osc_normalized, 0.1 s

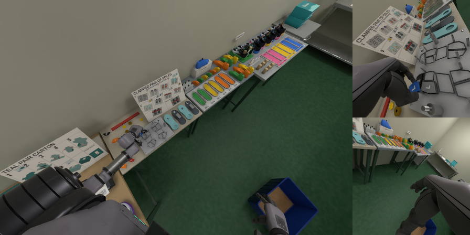R 296 -373 259, 0 0 -100, 100 0 0, 96, tips 15 -12 123, 26 105 124, 5 106 125, -16 106 122, -40 102 103. L 308 425 80, -3 14 -99, -95 -30 -1, 12, tips 14 -27 124, 22 -64 126, 5 -44 69, -11 -41 61, -27 -38 55. Base. Head 32 64. Camera 213 33 957, 37 23 -90, 53 -85 0

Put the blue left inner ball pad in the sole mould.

[0.000, 0.000, 0.000, 0.000, 0.000, 0.000, -1.00, 0.000, 0.000, 0.000, 0.000, 0.000, 0.000, 0.000, 0.000, 0.000, 0.000, 0.000, 0.000, 0.000, 0.000, 0.000, 0.067, -0.053, -0.010, 0.000, 0.000, -0.219, 1.00, 0.000, 0.000, 0.000, 0.000, 0.000, 0.000, 0.000, 0.000, 0.000, 0.000, 0.000, 0.000, 0.000, 0.000, 0.000, 0.000, 0.000, 0.000, 0.000, 0.000]
